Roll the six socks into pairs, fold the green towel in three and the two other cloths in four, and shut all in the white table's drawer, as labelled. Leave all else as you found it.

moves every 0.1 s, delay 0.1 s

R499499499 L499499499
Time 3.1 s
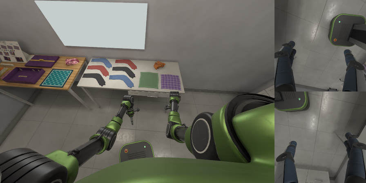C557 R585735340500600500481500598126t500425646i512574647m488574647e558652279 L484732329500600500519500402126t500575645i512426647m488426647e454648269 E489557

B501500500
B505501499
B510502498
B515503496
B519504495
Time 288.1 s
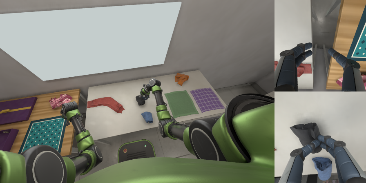C557 R518706366502600500599498516000t500492645i512502647m488505647e548651284 L369703313500600500401500484042t500530645i512471647m488471647e437655245 E489557

R495501497503500479500
R488502497504500478500
R485504497504500479500
R483505496504500479500
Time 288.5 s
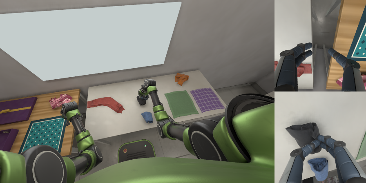C557 R518707366527596504595473516000t500492645i512502647m488505647e543651284 L369703313500600500401500484042t500530645i512471647m488471647e437655245 E489557

R482507496504500479500
R482509496504500480500
R484509496503500482500
R487508497503500487500
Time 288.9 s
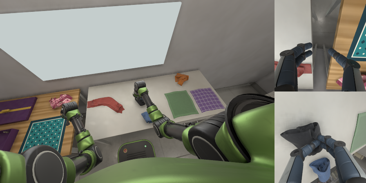C557 R513710365549587508586450514000t500492645i512502647m488505647e537649286 L369703313500600500401500484042t500530645i512471647m488471647e437655245 E489557

R492506497502500492500
R496503498501500496500
hold
hold
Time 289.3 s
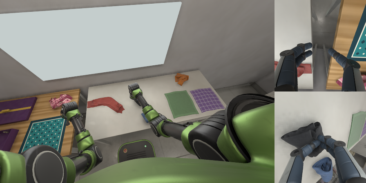C557 R510711365557581509580442513000t500492645i512502647m488505647e535649286 L369703313500600500401500484042t500530645i512471647m488471647e437655245 E489557

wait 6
Rt500523488i500482490m500482490
Rt500512493i500493494m500492494
Rt500496499i500509499m500506498
Rt500488501i500516500m500512500
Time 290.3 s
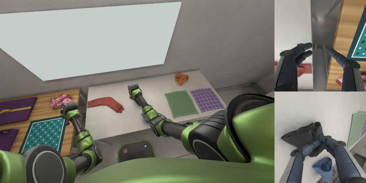C557 R510711365557581509580442513000t500493644i512503646m488507647e535649287 L369703313500600500401500484042t500530645i512471647m488471647e437655245 E489557

Rt500486502i500517501m500513500
Rt500487502i500512501
Rt500490501i500505500m500504500
hold
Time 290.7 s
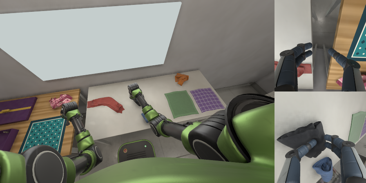C557 R510711365557581509580442513023t500479645i512520647m488520646e535649287 L369703313500600500401500484042t500530645i512471647m488471647e437655245 E489557

Ri500499500
hold
Rt500498501
Rt500499501
hold
Rt500499501
Rt500495500i500504500m500503500
R500500499500500503500t500486500i500512500m500511500
R498500499499500506500t500484500
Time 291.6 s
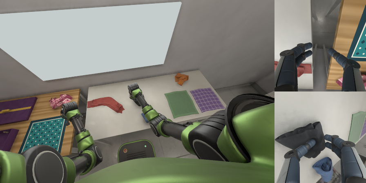C557 R510711365557581509580442513026t500477645i512520647m488521646e535649287 L369703313500600500401500484042t500530645i512471647m488471647e437655245 E489557

R496501498498500510500t500485500
R494502498498500514500t500489500
R494502498497500516500t500491500
R494502498497500517500
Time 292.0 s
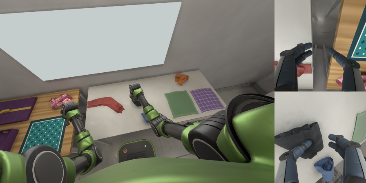C557 R509711365550586508585450514046t500467645i512530647m488530646e536649286 L369703313500600500401500484042t500530645i512471647m488471647e437655245 E489557

R496499498497500515500t500494501
R497496498498500514500
R499491498498500511500t500497501
R500488499499500510500t500499501
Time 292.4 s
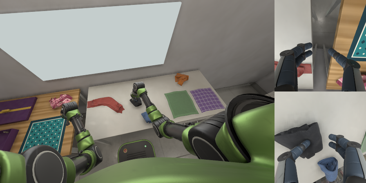C557 R506711364533594505593466515050t500463645i512531647m488530646e539650285 L369703313500600500401500484042t500530645i512471647m488471647e437655245 E489557

R501486499499500509500t500501501
R502486500499500509500t500503501
R504486500498500508500t500505500
R506487500498500508500t500505499
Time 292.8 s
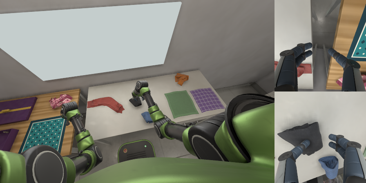C557 R506707364523597504596477515050t500463646i512531647m488530646e542651284 L369703313500600500401500484042t500530645i512471647m488471647e437655245 E489557

R508488500498500509500
R509489500498500510500
R510490501498500512500
R511492501498500514500
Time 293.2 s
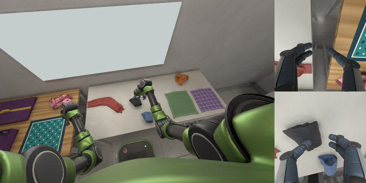C557 R508703364511599501598489516045t500468645i512531647m488530646e544651283 L369703313500600500401500484042t500530645i512471647m488471647e437655245 E489557

R512495502498500516500
R513497501498500517500
R512498501498500515500
R510499500498500511500
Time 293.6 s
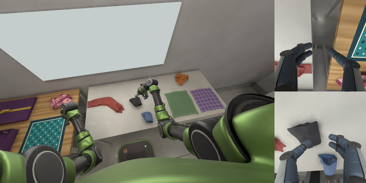C557 R511701365496600499599504516045t500468645i512531647m488530646e547651283 L369703313500600500401500484042t500530645i512471647m488471647e437655245 E489557

hold
R503500500499500503500
hold
hold
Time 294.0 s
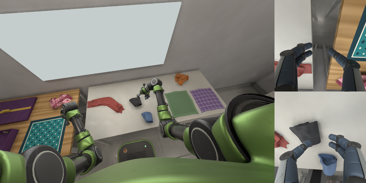C557 R513701365486599498598514516045t500468645i512531647m488530646e549651283 L369703313500600500401500484042t500530645i512471647m488471647e437655245 E489557

R500499499
hold
hold
R503498500500502500500t500502500i500497500m500498500 L503497501502497497500
R506497500500504499500t500505500i500495500m500495500 L505494503504494494500
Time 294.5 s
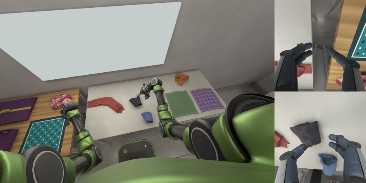C557 R513701365485599497598515516045t500468645i512530647m488530646e549651283 L369703313500600500401500484042t500530645i512471647m488471647e437655245 E489557

R510495501500506499500i500495500 L508491505507489491500
R512494501500508499500t500505500i500495500m500495500 L511489507508487488500
R514492502501509499500t500505500i500495500m500495500 L513488508509484487500
R514492502501510498500t500502500i500498500m500498500 L513486509510483487500
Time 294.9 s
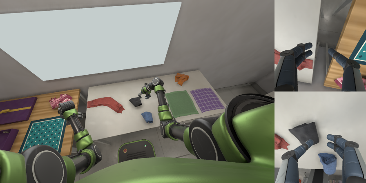C557 R517699366486599499599514507033t500474645i512524647m488524646e550652282 L373700315512599510405514471042t500530645i512471647m488471647e435654247 E489557

R515492502501510498500t500510497i500492498m500492498 L514486508510482487500
R515493502500510498500t500503499i500498499m500498499 L514486508510482487500
R516494502500511498500t500509497i500493498m500493498 L515486509510482488500
R516494502500511498500t500497502i500502501m500502501 L515486509510482489500
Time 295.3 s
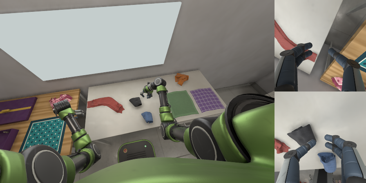C557 R521697367488599500599512497022t500480644i512520645m488520645e550652280 L377696319521595523415529457042t500530645i512471647m488471647e434654247 E489557

R516494503500511498500 L516486510510482489500
R516493503500511498500 L517485510510481490500
R517494503500511499500 L517485510510481490500
R517495503500512499500 L517485510509481491500
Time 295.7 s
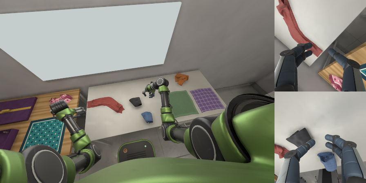C557 R526696368490600501598510485026t500478646i512521646m488521646e551653279 L382691322525589538430544444042t500530645i512471647m488471647e434654247 E489557

R517495503500512498500 L518485510509481491500
R517496503500512498500 L518485510509480492500
R517496503499512498500 L519485510510480492500
R518496503499512498500 L519484511510480493500
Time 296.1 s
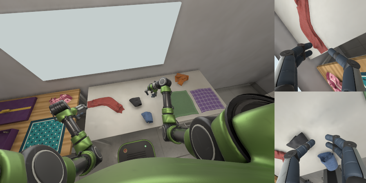C557 R532694369492600502595508471027t500477646i512521646m488521646e552653277 L388686327523582553448556436042t500530645i512471647m488471647e436655244 E489557

R518496503499512498500 L519484511509481493500
R518496503500513498500 L520483512509481493500
R518497503500513498500 L519484512509482493500
R518497503499513498500 L520484512509482494500
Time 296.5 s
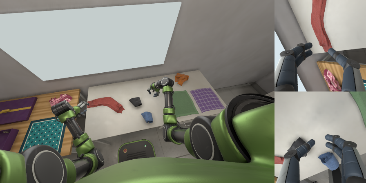C557 R537693371495600502590506458027t500477646i512521646m488521646e553653277 L394681331515574566468567432042t500530645i512471647m488471647e439655241 E489557

R519497503499513498500 L520483512508482494500
R519497503499513498500 L520483512508483495500
R518497503499513498500 L520483512508483495500
R518498503499513498500 L520484512508484495500
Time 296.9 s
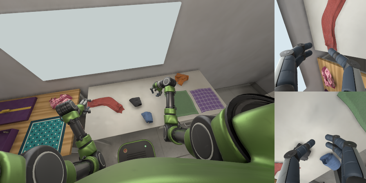C557 R544692372497600501582503443027t500477646i512521646m488521646e553653276 L401675336504566575488575435042t500530645i512471647m488471647e443655237 E489557

R518498503499513498500 L520484512508484495500
R518498503499512498500 L519484512507484496500
R515498503499510498500 L516486510506487497500
R511498502500507499500 L512489507504491498500
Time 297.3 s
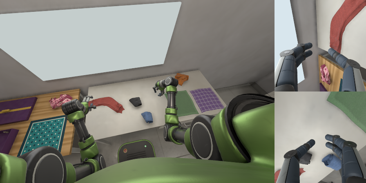C557 R550692373499600500574501433027t500477646i512521646m488521646e554653277 L406670340494560579502580440042t500530645i512471647m488471647e444655235 E489557

R506499501500504499500 L507494503503495498500
L503497501
hold
hold
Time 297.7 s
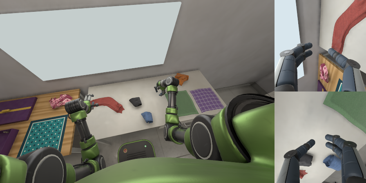C557 R552692374500600500571500430027t500477646i512521646m488521646e554653277 L409668342490558581508581442042t500530645i512471647m488471647e444655234 E489557

hold
hold
hold
R500499498 L499500499
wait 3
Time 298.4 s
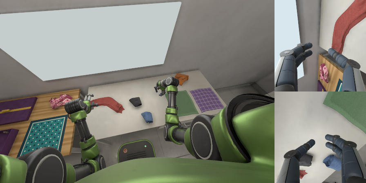C557 R552692374500600500571500430027t500477646i512521646m488521646e554653277 L408668342490558581508581442042t500530645i512471647m488471647e444655234 E489557

hold
B500502500
B498509501
B496520502
B494532503
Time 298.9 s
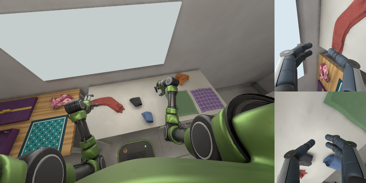C557 R551692373500600500571500430027t500477646i512521646m488521646e552653276 L407668341489558581507581442042t500530645i512471647m488471647e442655233 E489557

L495500496 B492542504
B490551505
B489558506
B488563506
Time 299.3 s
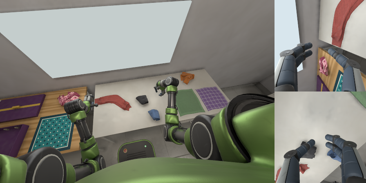C557 R551692373500600500571500430027t500477646i512521646m488521646e554653277 L408668341490558581508581443042t500530645i512471647m488471647e444655233 E489557

B487567506
B487569506
B487570507
B487569507
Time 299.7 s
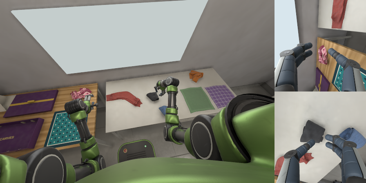C557 R552692374500600500571500430027t500477646i512521646m488521646e557653278 L408668341490558581507581442042t500530645i512471647m488471647e447655235 E489557

B487566507
B488561506
B489554505
B491546504
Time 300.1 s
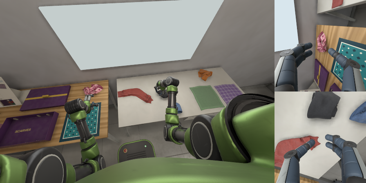C557 R552691374501600500571500430027t500477646i512521646m488521646e558653278 L409668342490558581508581443042t500530645i512471647m488471647e448655235 E489557

B493537504
B495527503
B497516501
hold
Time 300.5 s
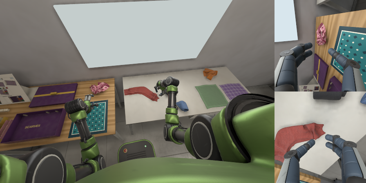C557 R553691374501600500571500430027t500477646i512521646m488521646e556653278 L409669342490558581508581443042t500530645i512471647m488471647e446655235 E489557

hold
hold
hold
hold
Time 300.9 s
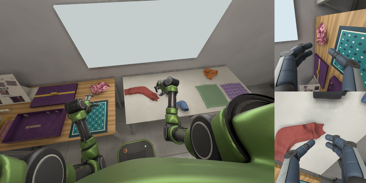C557 R551692374500600500571500430027t500477646i512521646m488521646e553653277 L408668342490558581507581442042t500530645i512471647m488471647e443655233 E489557

L498500498500500500500
hold
hold
hold
